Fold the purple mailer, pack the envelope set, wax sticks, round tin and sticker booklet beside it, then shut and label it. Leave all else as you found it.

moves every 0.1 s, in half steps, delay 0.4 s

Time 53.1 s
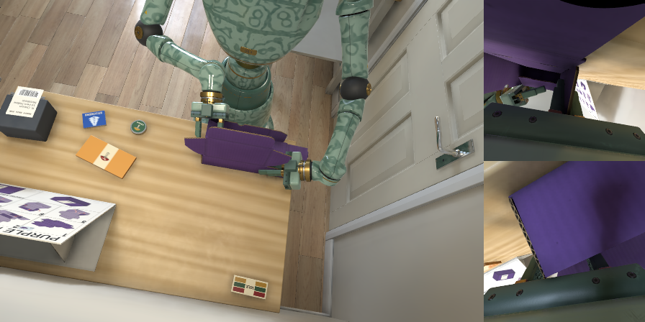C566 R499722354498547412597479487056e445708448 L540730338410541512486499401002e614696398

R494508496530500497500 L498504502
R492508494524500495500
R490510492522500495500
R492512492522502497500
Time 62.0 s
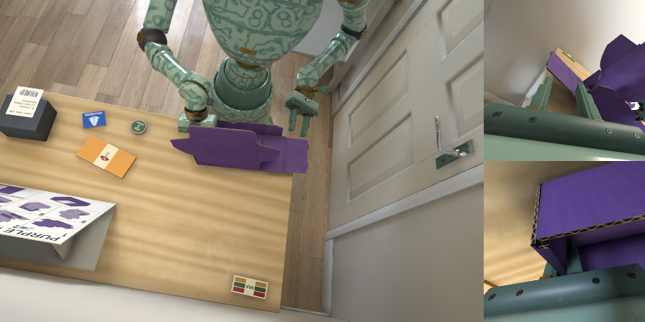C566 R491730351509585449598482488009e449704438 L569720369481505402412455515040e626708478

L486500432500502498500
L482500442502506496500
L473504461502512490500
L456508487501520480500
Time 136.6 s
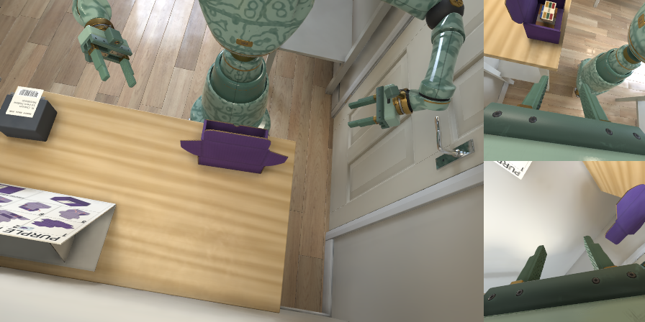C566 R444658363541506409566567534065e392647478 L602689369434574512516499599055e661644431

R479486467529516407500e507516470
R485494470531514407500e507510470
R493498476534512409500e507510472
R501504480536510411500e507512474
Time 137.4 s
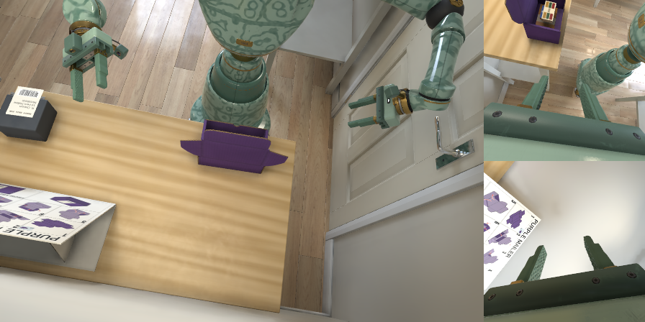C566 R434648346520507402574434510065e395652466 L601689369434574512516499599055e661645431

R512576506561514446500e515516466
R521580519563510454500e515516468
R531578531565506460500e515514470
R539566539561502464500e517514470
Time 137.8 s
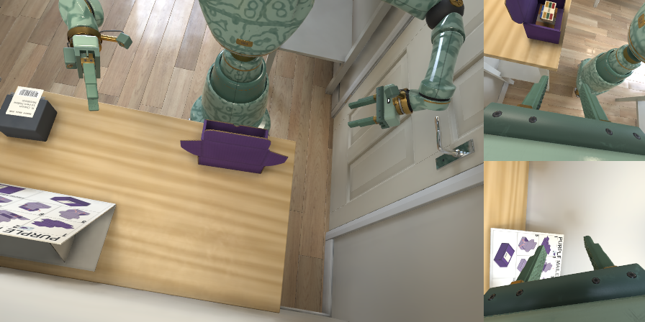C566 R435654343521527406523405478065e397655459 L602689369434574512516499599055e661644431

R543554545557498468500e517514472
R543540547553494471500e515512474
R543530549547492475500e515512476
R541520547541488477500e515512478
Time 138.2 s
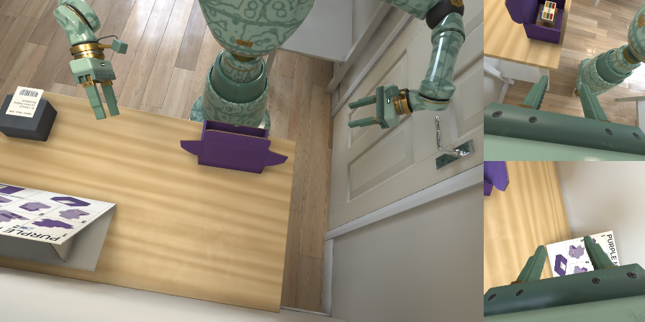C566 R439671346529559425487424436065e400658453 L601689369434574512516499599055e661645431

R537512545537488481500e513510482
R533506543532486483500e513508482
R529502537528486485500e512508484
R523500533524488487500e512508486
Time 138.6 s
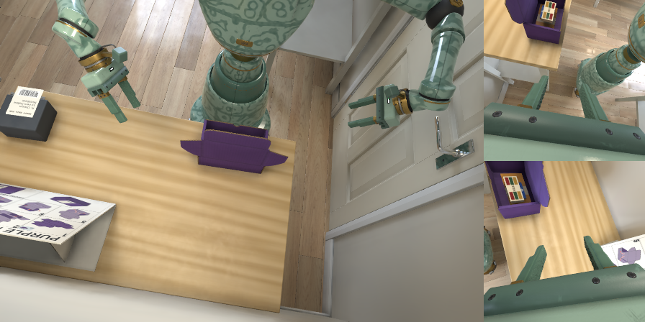C566 R449681356546575453476460412065e403661447 L601689369434574512516499599055e661644431

R519498527520490489500e510506488
R515496524514490492500e508504490
R511496520510492494500e506504492
R508496514508494496500e506502494
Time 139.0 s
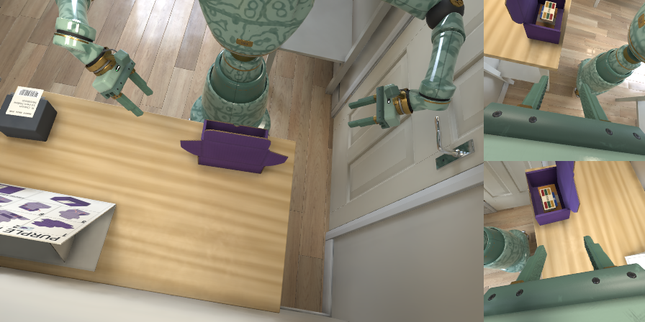C566 R456683365559577477481486403065e406663444 L602689369434574512516499599055e661644431

R504498508506496498500e504502496
R502498504
hold
hold
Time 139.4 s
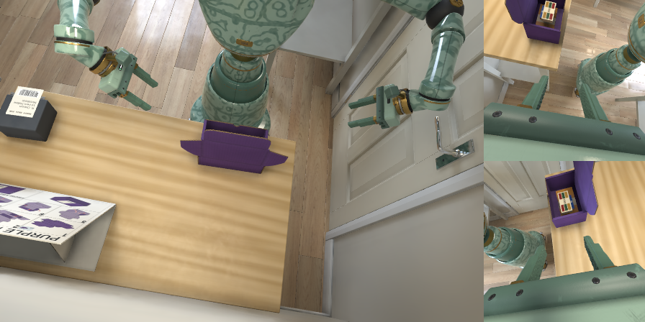C566 R459682370565575490487498401065e408664442 L602689369434574512516499599055e661644431

hold
hold
hold
R500500502
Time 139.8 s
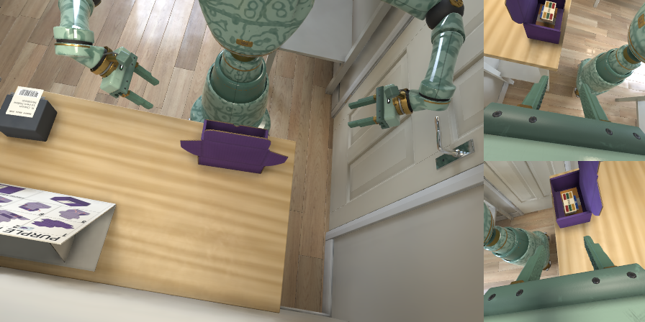C566 R460682371566575494489501401065e408665441 L601689369434574512516499599055e661645431

R500500504
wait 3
L498498500
L490496496500500498500
L474492489500502496500
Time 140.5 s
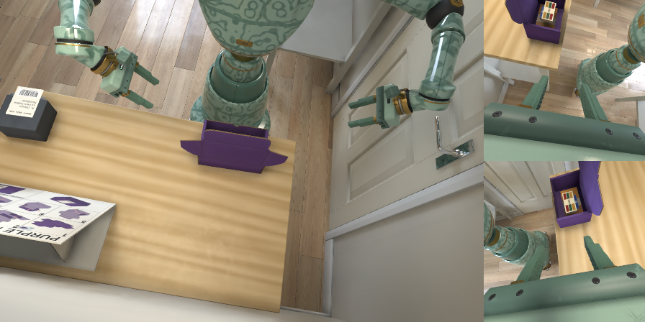C566 R460682371566575493489501401065e408665441 L602689369434574512516499599055e661644431

L456490483500504496500e481516465
L443488480500502496500e477534463
L437486480e473538461
L435484480498496500500e471540463
L439486480498494502500e471544469
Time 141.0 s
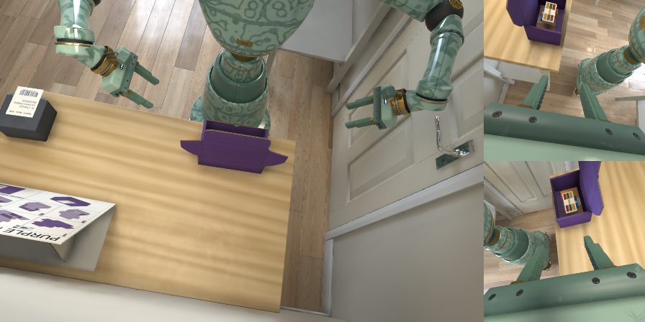C566 R460682371566575493489501401065e408665441 L599688368435575512517499599055e660645429

L450488483500492504500e471544473
L464490487502492506500e478536483
L478494493502494504500e486526490
Le492516496
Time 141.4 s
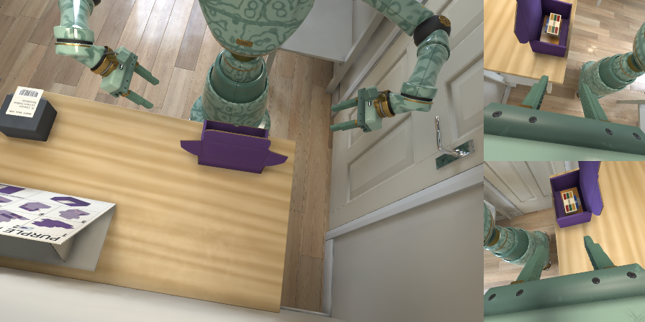C566 R460682371566575493489501401065e408665441 L584685362437576511516499599055e654652420

hold
L500498502
hold
R500500500500500498469 L500498500500500502479
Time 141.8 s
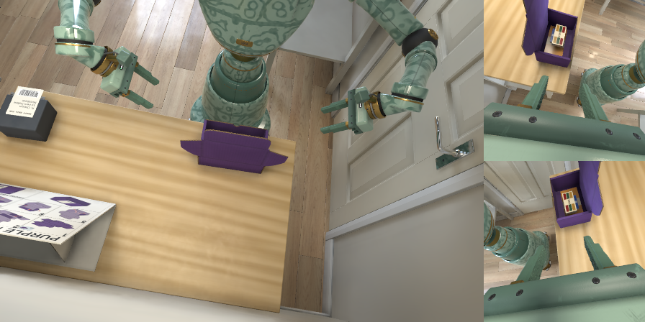C566 R460682371566575493489501401065e408665441 L577683360434575509511498599055e649660416

R511506478 L485506480
R531514445 L461514451
R542522421 L446522427
R544526415 L442524422
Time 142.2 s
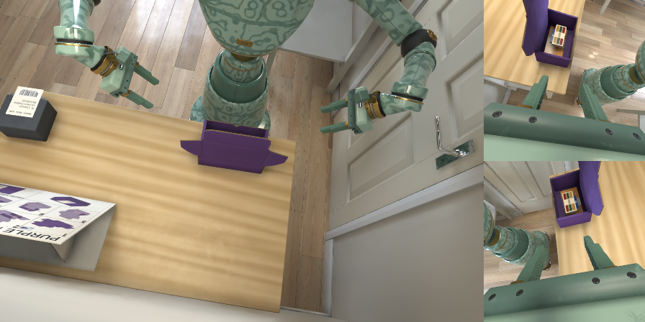C566 R460682371566575493489501401065e408665441 L577683360434575509512498599055e648661415

R544526421 L442522428498500500500
R546528425 L440524432
R548536445 L443532452
R549546471 L447544481
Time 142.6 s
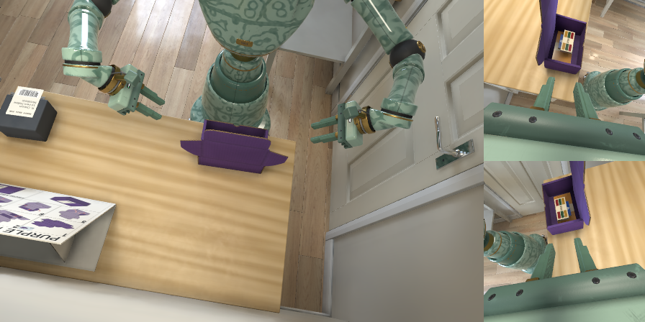C566 R466685358567574494489502401034e416666432 L569687348433574510512498599034e640664407

R544546491 L454546501
R538540499 L462542507
R526528499500502500500 L474528505
hold
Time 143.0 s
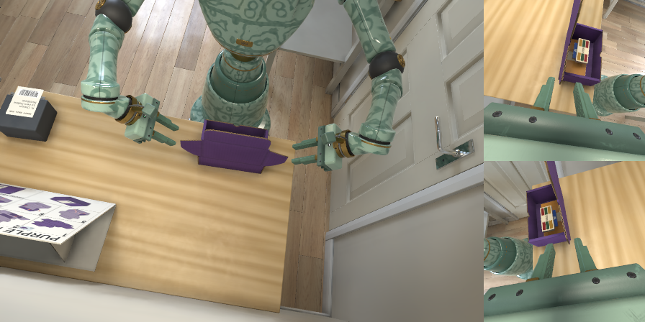C566 R476693344567574494489502401034e431665419 L556693336433574510512498599034e622665396

hold
R500498502 L502498502
hold
hold
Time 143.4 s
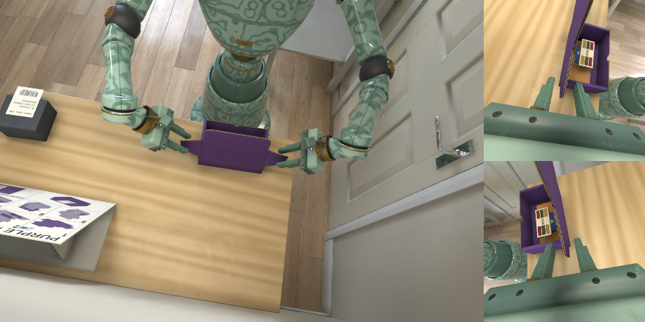C566 R483700343567574494489502401034e436669418 L549701337433574509512499599034e618670396

R500498500500500500466 L500500500500500500466
hold
L500498502
hold
R500500504500506500500 L500498504500494500500
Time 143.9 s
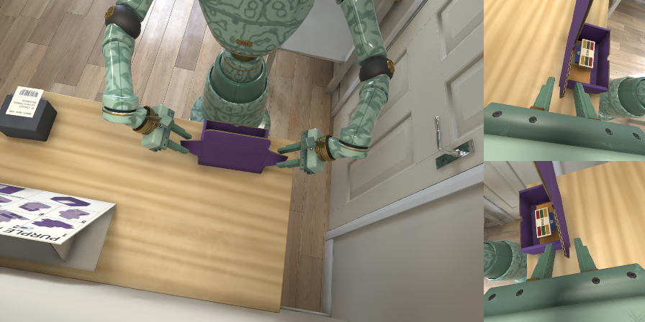C566 R483700343567574493488501401034e436669418 L549701337433574509512499599034e618670396

R500500510500528502500 L500498510500472500500
R502500516502550502500 L500498518498450500500
R507500522502558502500 L499498524498442500500
R509498522502560500500 L499498522500440500500
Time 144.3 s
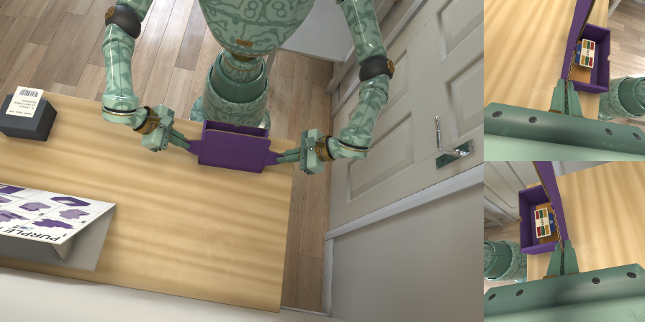C566 R483700343567574493489501401002e437669418 L549701337433574509512499599002e618670396

R508500518504560500500 L494498518500440500500
R510500516504558502500 L492498518500440500500
R512500516504558502500 L490498518500442500500
R514500514504560502500 L488500516502442500500
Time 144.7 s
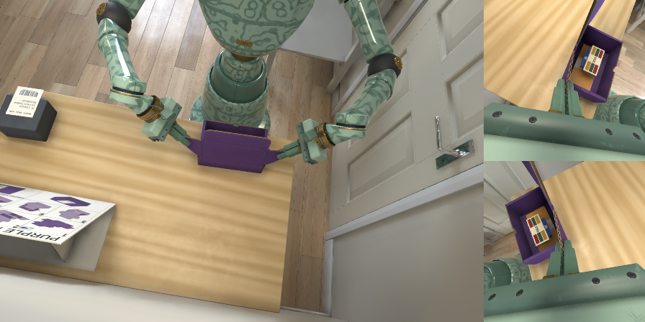C566 R484700346561574473459500409002e427675427 L549701340434574487480499598002e628674403

R516502512504560502500e522514489 L486500512502442500500
R518502508504560502500e535518479 L484500512500440500500
R518502506504558502500e547516471 L482500510500440500500
R518502504502556502500 L482500506500444500500
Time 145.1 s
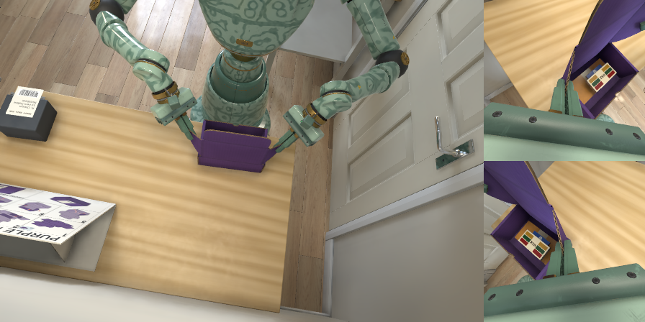C566 R487700350543574449423501436002e421678434 L547701344447575460439499579002e634674408

R516504504500550500500 L484502506496450502500
R516506506496544500500 L486504508492456502500
R514506506494542500500 L486504508492460502500
R512508506492538500500 L488506508490464504500
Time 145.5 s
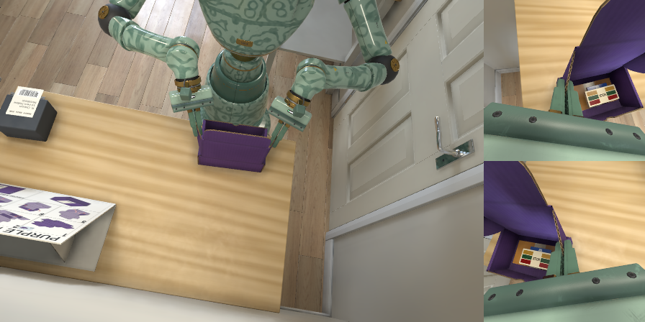C566 R491700352516574435403500476002e428681430 L544701347470575441410500544002e626678404

R508512510484522500500 L494510510482478504500
R502516516474508503500 L500514516474494505500
R500518518472502503500 L502518518470500505500
R500520516470500505500e479514523 L502520518468500505500e523514519
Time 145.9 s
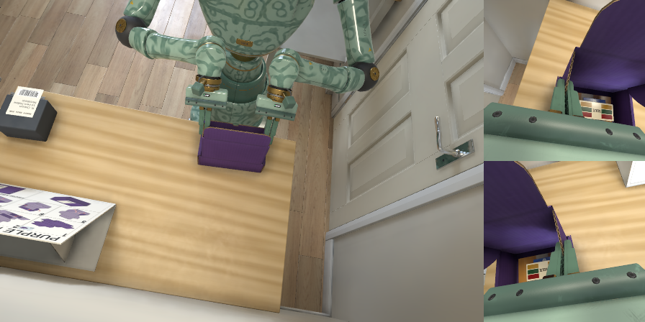C566 R494700353492571430401500512002e440685425 L541701349493571430401500510002e612683401

R498524516466498507500e475510523 L504522516466502503500e526510517
R496526518464494507500 L506526518464506503500e529508519
R496528518462494509500 L506528518462508501500e525508519
R496526514466496509500 L506528514464506501500e516510518
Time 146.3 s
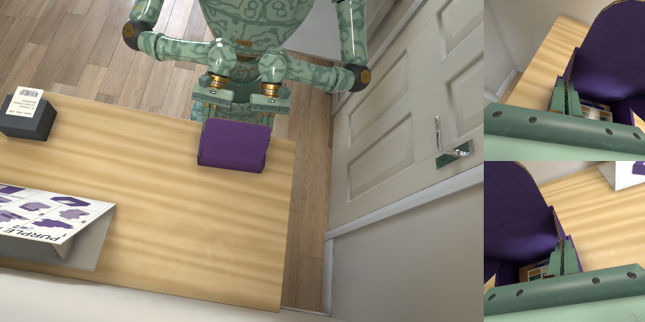C566 R496702356484557419402503521002e441690429 L540703352497557418400498502002e612689405

R498518508480498507500 L504518508480504501500
L502508504
hold
hold
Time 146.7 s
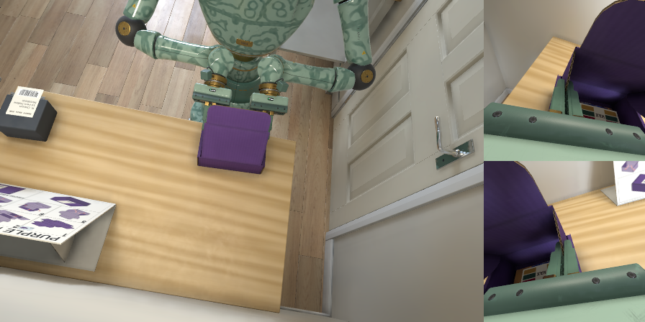C566 R496707359486531406401504516002e435692434 L541708355493530405400497507002e617690408

R498502500502500500522
hold
R500502500
hold
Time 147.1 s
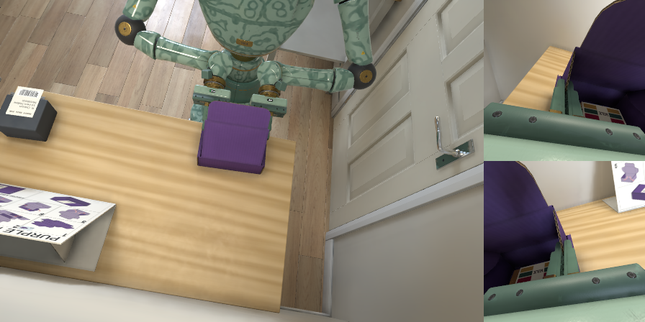C566 R496709361487521403401503514002e434693436 L541710356491521403400498509002e618691410

R502498506
R503494522
R505490538
R507488546
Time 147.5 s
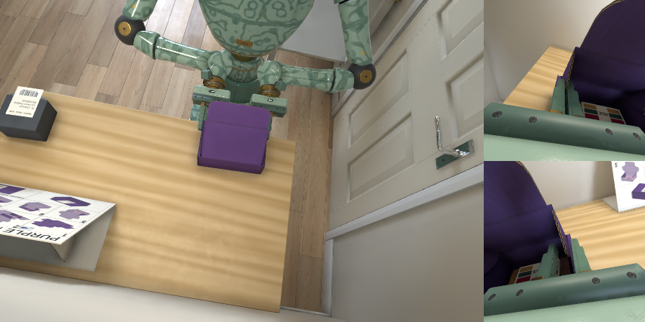C566 R495710360487522403401503514024e434693436 L541710356491521403400498509002e618691410

R505490542
R503492524
R502496508e502500498
hold
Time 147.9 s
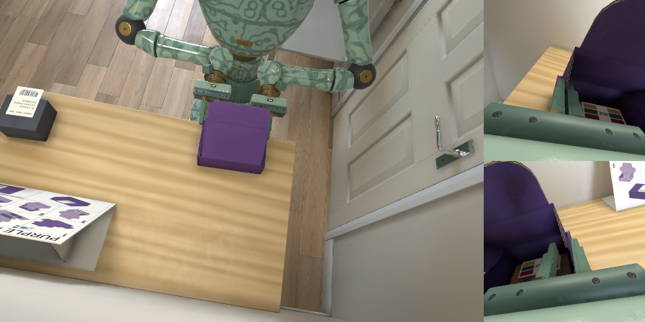C566 R496708366487522403401503514024e434695438 L541710356491521403400498509002e618691410

hold
hold
R496496500504498504532
R480474495519478521500
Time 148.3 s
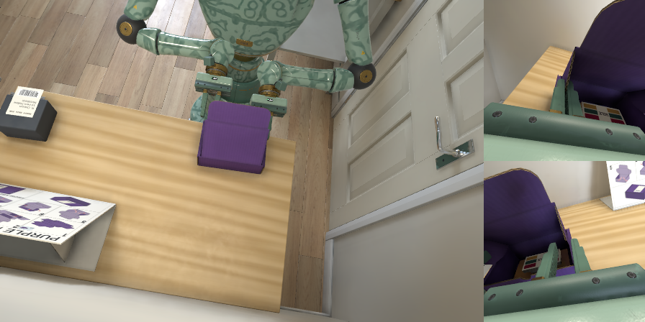C566 R497707371487522403401503514024e434697441 L541710356491521403400498509002e618691410

R462450489533458539500e407390475
R452440487541448547500e397354477
R452438489545446549500
R454436491545446549500 L502504500502500502500
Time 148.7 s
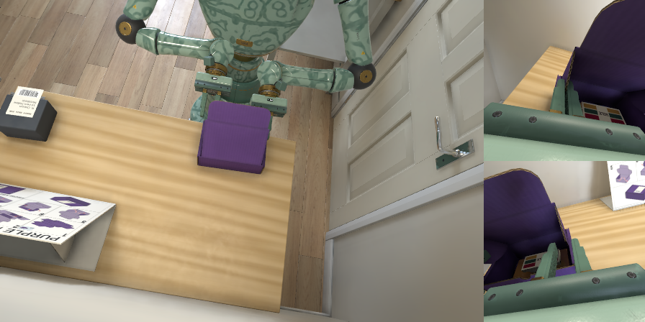C566 R496707371489525404401499511041e434696440 L541710356491521403400498509002e618691410

R456436489545446547500
R468438483545448547500
R485438474543448547500
R515442460543448545500
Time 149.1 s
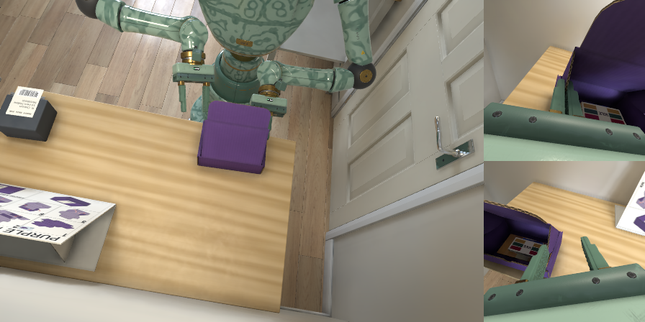C566 R486694368509553415411467469056e414669436 L541710356491521403400498509002e618691410

R543448449541450545500
R560456444539452543500
R573464448535458539500
R587480464525470527500
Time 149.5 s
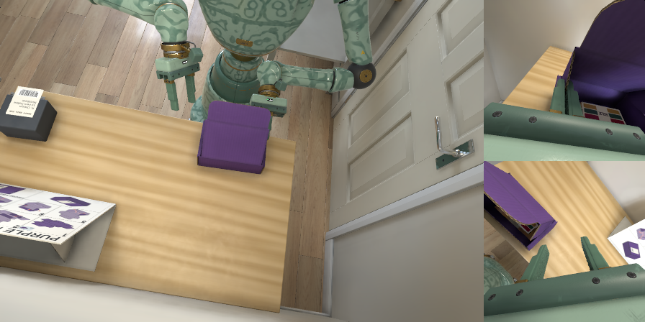C566 R480681363513581442445457428056e410643433 L541710356491521403400498508002e618691410

R600500481512484514500
R606512495
R604520501
R580532514
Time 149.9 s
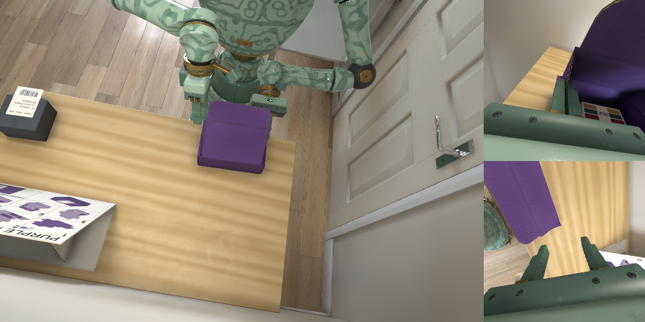C566 R494672351500595470485470406056e435629415 L541710356491521403400498509002e618691410

R551538523
R522526517
R506510506500500500500
hold
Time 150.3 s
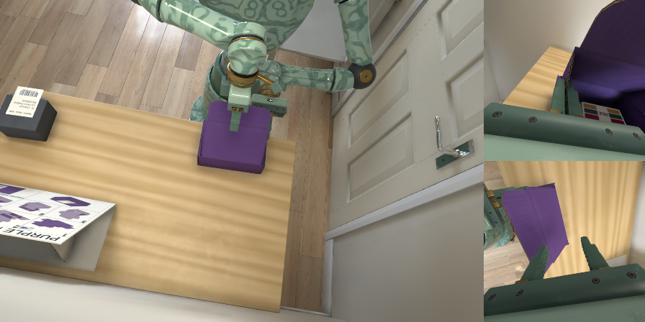C566 R516675350498596473490473404056e457627407 L541710356491521403400498509002e618691410

hold
R503510520504500500500
R503524536508500498500
R503538536510500498500
